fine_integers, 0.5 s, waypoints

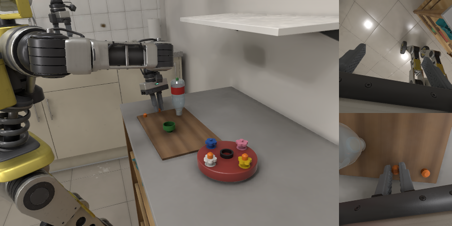R 493 -86 37, -3 -20 -98, -99 17 0, 15. L 374 402 323, 0 0 -100, 0 -100 0, 110. Base. Camera -189 -830 450, 65 65 -40, 68 -73 -7
49268,-8574,3700,19157,-22791,2006,1497,37430,40201,32293,31410,-3,-9,11000,0,0,0

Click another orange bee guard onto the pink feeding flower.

43988,-11325,6701,19118,-22885,1987,0,37420,40194,32302,31404,-8,-20,11000,-21,10,-4
